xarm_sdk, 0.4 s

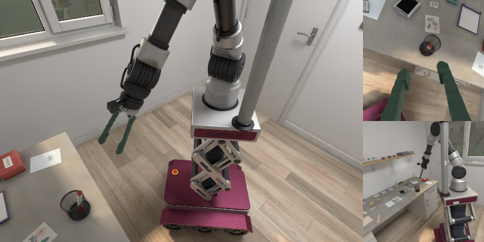R 421 349 338, 43 30 -85, 89 -28 35, 48. Camera 180 740 825, 3 -73 -68, -100 -7 3
arm.set_servo_cartesian([421.0, 349.1, 338.0, 157.5, -22.9, 81.9])
arm.set_gripper_position(422)

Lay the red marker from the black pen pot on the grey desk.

arm.set_servo_cartesian([485.9, 369.4, 271.3, 161.4, -27.3, 84.9])
